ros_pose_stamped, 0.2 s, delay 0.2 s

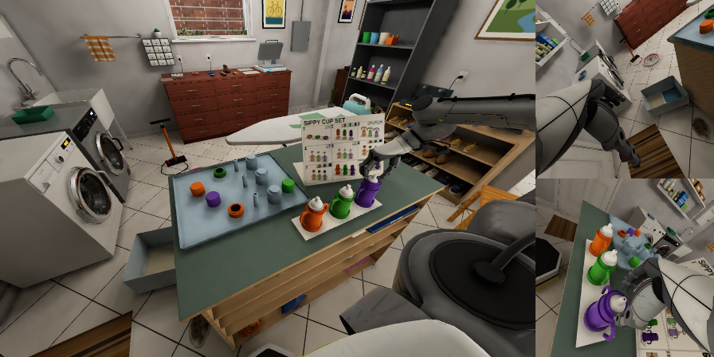R 413 -640 149, 2 0 -100, 54 84 1, 45, tips 14 20 134, 26 81 136, 7 82 135, -11 44 71. L 426 523 251, 0 0 -100, -100 0 0, 104, tips 9 10 133, 25 -112 135, 6 -113 135, -11 -113 131. Base. Head -27 40. Camera 130 -40 577, 68 -35 -65, -45 -89 0
right_pose: {position: {x: 0.4125, y: -0.6396, z: 0.1485}, orientation: {x: 0.284, y: 0.959, z: 0.004, w: 0.007}}
right_gripper: {position: 0.0455}
right_thumb: {thumb_x: 0.0135, thumb_y: 0.0199, thumb_z: 0.1340}
right_index: {index_x: 0.0256, index_y: 0.0812, index_z: 0.1356}
right_middle: {middle_x: 0.0067, middle_y: 0.0821, middle_z: 0.1352}
right_ring: {ring_x: -0.0106, ring_y: 0.0437, ring_z: 0.0709}
left_pose: {position: {x: 0.4261, y: 0.5228, z: 0.2508}, orientation: {x: 0.708, y: -0.707, z: -0.002, w: 0.000}}
left_gripper: {position: 0.1037}
left_thumb: {thumb_x: 0.0088, thumb_y: 0.0099, thumb_z: 0.1331}
left_index: {index_x: 0.0249, index_y: -0.1125, index_z: 0.1348}
left_middle: {middle_x: 0.0065, middle_y: -0.1126, middle_z: 0.1353}
left_ring: {ring_x: -0.0114, ring_y: -0.1133, ring_z: 0.1313}
base: {forward: 0.0000, left: 0.0000, turn_left: 0.000}
head: {pan: -0.472, tilt: 0.699}

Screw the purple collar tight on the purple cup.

right_pose: {position: {x: 0.4092, y: -0.6393, z: 0.1485}, orientation: {x: 0.277, y: 0.961, z: 0.002, w: 0.001}}
right_gripper: {position: 0.0461}
right_thumb: {thumb_x: 0.0134, thumb_y: 0.0199, thumb_z: 0.1339}
right_middle: {middle_x: 0.0067, middle_y: 0.0822, middle_z: 0.1353}
right_ring: {ring_x: -0.0106, ring_y: 0.0437, ring_z: 0.0706}
left_pose: {position: {x: 0.4245, y: 0.5233, z: 0.2511}, orientation: {x: 0.708, y: -0.707, z: -0.001, w: 0.001}}
